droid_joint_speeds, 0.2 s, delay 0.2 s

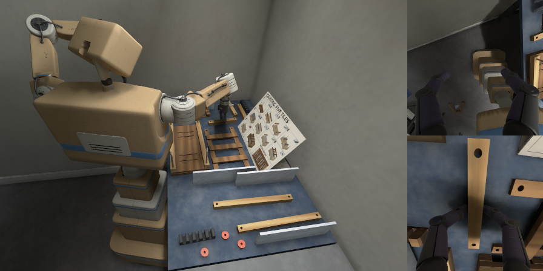R joints 95 38 -124 57 -64 19 -87, 469 -443 19, 0 0 -100, -94 -33 0, 22, tips 0 -19 146, 0 20 147. L joints 141 19 -121 99 -72 44 -106, 384 202 292, 0 0 -100, 0 -100 0, 100, tips 0 59 146, 0 -58 147. Torso joints 482. Base. Camera -566 -426 821, 73 8 -68, 12 -99 2

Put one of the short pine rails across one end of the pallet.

[0.06, 0.03, 0.01, 0.05, -0.05, 0.00, 0.00, 0.97, 0.000, 0.000, 0.000, 0.000, 0.000, 0.000, 0.00, 0.00, 0.00, 0.00, 0.00, 0.00, 0.00, 0.21, 0.000, 0.000, 0.000, 0.000, 0.000, 0.000, 0.000, 0.000, 0.000, 0.00]
